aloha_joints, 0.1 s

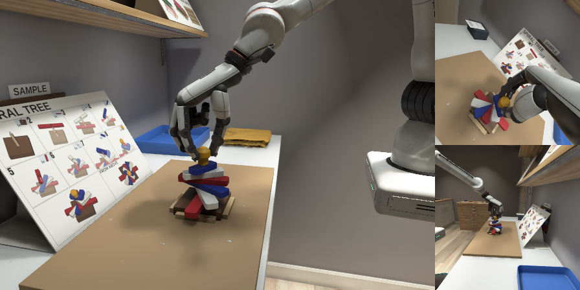R joints -32 10 112 -18 26 10, 568 324 162, -1 -1 -100, 91 42 -1, 20, tips 13 44 177, 41 82 178, 16 89 177, -14 59 86, -31 58 78. Torso joints 522. Base. Camera 310 901 354, 35 -90 -28, -93 -36 0
[-0.560, 0.167, 1.950, -0.316, 0.458, 0.169, 0.15, 0.013, 0.044, 0.177, 0.041, 0.082, 0.178, 0.016, 0.089, 0.177, -0.014, 0.059, 0.086, -0.031, 0.058, 0.078, 0.522, 0.000, 0.000, 0.000]

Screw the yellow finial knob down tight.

[-0.560, 0.168, 1.950, -0.316, 0.458, 0.170, 0.05, 0.024, 0.059, 0.174, 0.036, 0.076, 0.176, 0.012, 0.079, 0.174, -0.014, 0.059, 0.087, -0.030, 0.057, 0.079, 0.522, 0.000, 0.000, 0.000]
